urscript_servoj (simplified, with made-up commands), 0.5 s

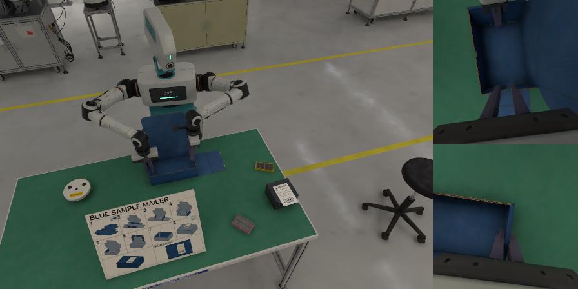R joints 106 28 -110 90 -76 78 51, 498 -132 15, 0 0 -100, 12 -99 0, 9. L joints 114 30 -105 93 -67 81 -23, 474 100 96, 0 -11 -99, -99 -13 1, 28. Torso joints 256. Base. Camera 1448 127 1182, -69 8 -72, 12 99 -1
right: servoj([1.8425, 0.4914, -1.9131, 1.5636, -1.3274, 1.3659, 0.8868])
right: rq_move(237)
left: servoj([1.9846, 0.5164, -1.8409, 1.6231, -1.1609, 1.4063, -0.4020])
left: rq_move(199)
set_torso([0.256])
set_base([0.000, 0.000, 0.0000])

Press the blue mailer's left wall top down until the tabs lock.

right: servoj([1.8339, 0.4893, -1.9183, 1.5601, -1.3317, 1.3603, 0.8852])
right: rq_move(239)
left: servoj([1.9201, 0.4595, -1.7887, 1.3829, -0.9911, 1.4467, -0.3069])
left: rq_move(215)
